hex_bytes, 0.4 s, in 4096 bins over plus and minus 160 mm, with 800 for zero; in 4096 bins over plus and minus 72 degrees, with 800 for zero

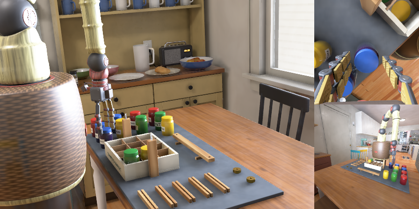R -255 505 1542, 0 100 0, -39 0 -92, 66. Camera 608, -2 26 96, 100 7 0

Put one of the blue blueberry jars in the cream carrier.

7FF802807800800800A77
